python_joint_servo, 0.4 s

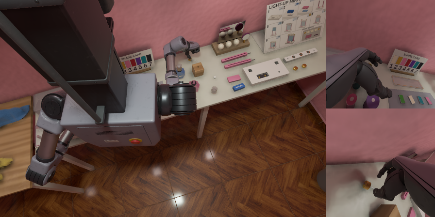R joints 28 -6 68 -39 -72 38, 609 -311 62, -9 -19 -98, 81 -59 4, 19, tips 15 23 124, 23 70 125, 5 44 75, -11 40 66, -27 38 59. L joints -49 29 138 11 -23 76, 319 252 142, 41 -71 -57, -87 -50 0, 80, tips 15 1 124, 25 -94 126, 5 -95 125, -11 -40 66, -27 -38 60. Torso joints 443. Base. Camera -303 -213 1148, 43 8 -90, 0 -100 -9
right.servo_j([0.481, -0.105, 1.192, -0.674, -1.256, 0.671])
right.gripper.move(0.019)
right.move_thumb(0.015, 0.023, 0.124)
right.move_index(0.023, 0.070, 0.125)
right.move_middle(0.005, 0.044, 0.075)
right.move_ring(-0.011, 0.040, 0.066)
right.move_little(-0.027, 0.038, 0.059)
left.servo_j([-0.852, 0.501, 2.409, 0.185, -0.403, 1.329])
left.gripper.move(0.080)
left.move_thumb(0.015, 0.001, 0.124)
left.move_index(0.025, -0.094, 0.126)
left.move_middle(0.005, -0.095, 0.125)
left.move_ring(-0.011, -0.040, 0.066)
left.move_little(-0.027, -0.038, 0.060)
torso.move(0.443)
base.move(0.000, 0.000, 0.000)

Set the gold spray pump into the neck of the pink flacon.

right.servo_j([0.481, -0.108, 1.168, -0.681, -1.235, 0.690])
right.move_index(0.022, 0.070, 0.126)
right.move_middle(0.005, 0.044, 0.074)
right.move_little(-0.027, 0.038, 0.060)
left.servo_j([-0.852, 0.503, 2.408, 0.184, -0.403, 1.331])
left.move_little(-0.027, -0.037, 0.060)
